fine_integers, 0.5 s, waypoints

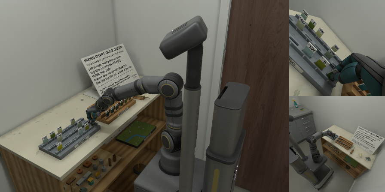R 500 64 854, 11 0 -99, 99 0 11, 0, tips 12 36 104, 18 44 106, 3 45 105. Base. Camera -280 794 1535, 47 -75 -46, -86 -51 -3
49988,6399,85394,21638,21629,1238,0,1233,3609,10428,1773,4420,10582,314,4530,10502,0,0,0

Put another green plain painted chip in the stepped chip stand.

50235,5553,91210,21627,21630,1247,0,1737,7089,8307,1492,1915,9178,431,3364,9805,2,-3,0
